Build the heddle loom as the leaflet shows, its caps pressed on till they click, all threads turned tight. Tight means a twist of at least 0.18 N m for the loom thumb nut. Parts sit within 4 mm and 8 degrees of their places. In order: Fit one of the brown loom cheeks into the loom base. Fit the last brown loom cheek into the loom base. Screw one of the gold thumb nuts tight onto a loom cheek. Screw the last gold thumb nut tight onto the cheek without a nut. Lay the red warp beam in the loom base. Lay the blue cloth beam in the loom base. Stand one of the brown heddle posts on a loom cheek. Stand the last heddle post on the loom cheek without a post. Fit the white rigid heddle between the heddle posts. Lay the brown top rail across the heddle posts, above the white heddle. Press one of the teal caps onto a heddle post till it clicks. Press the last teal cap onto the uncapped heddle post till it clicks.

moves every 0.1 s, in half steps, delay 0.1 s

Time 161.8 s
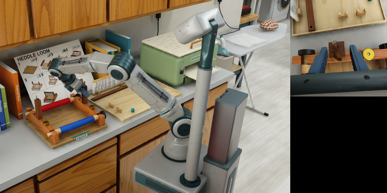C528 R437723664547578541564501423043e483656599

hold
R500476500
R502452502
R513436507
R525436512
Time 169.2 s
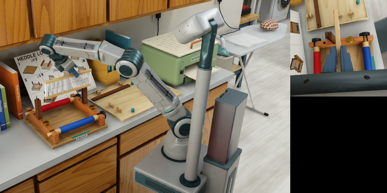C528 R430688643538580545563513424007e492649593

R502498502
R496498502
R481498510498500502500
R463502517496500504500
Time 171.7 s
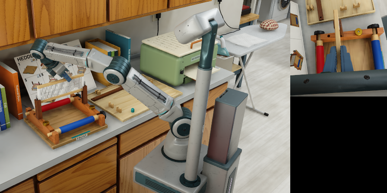C528 R420699649543581541563505423007e478663601

R498548502e491510493
R500548502498500498500e493510489
R500548500e493508493
R500546502e496504496
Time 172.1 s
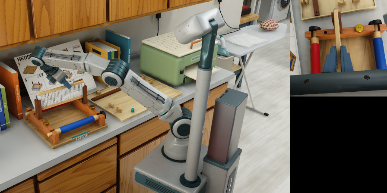C528 R419708649544581538564502423007e476665599

R500542500e496504496
R500526500e496502494
R500510500e496500498
R500500500498500500500
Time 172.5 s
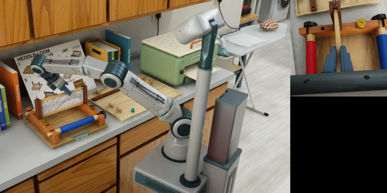C528 R419715649544581539564502423007e476665598

hold
hold
R500502500500500500519
hold
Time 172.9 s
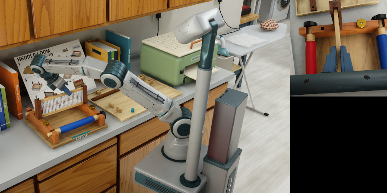C528 R419715649545581538564501423007e476665599

hold
hold
R502498500
hold
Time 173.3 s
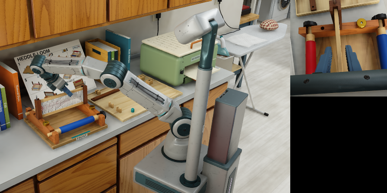C528 R419716649545581538564501423026e476665599

hold
R512472505
R527444514
R552426526500498500500
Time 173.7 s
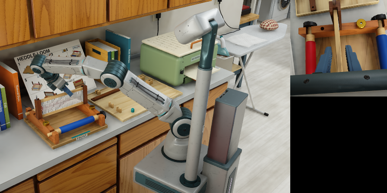C528 R420712650545581538564501423026e478662599

R571430538502496498500
R581446555
R582468569502496498504
R577496582
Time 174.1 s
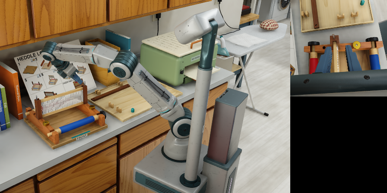C528 R435700659544580540565501424027e490650601

R570518589502496498503
R564532591e520486520
R558540592502498498503
R556546590502498498500
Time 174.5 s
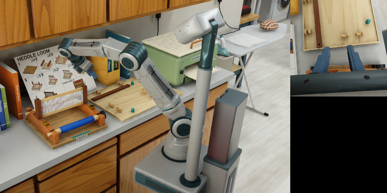C528 R450704677545579541567501426036e495646605

R552550592502496498503
R550554592502496498500
R546556591502496498503
R540558591
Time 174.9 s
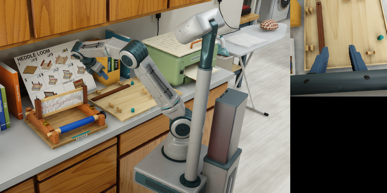C528 R460715696545578543568500427042e494648613

R536562591502496500500
R526566592502496500500
R517566587502496498500e464546551
R502562576
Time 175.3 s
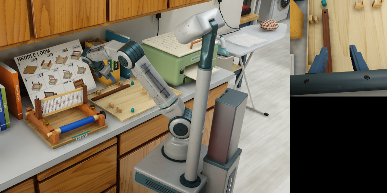C528 R467728715545577545570500429042e489655624

R493554561502496500500
R493532533
R497510512
hold
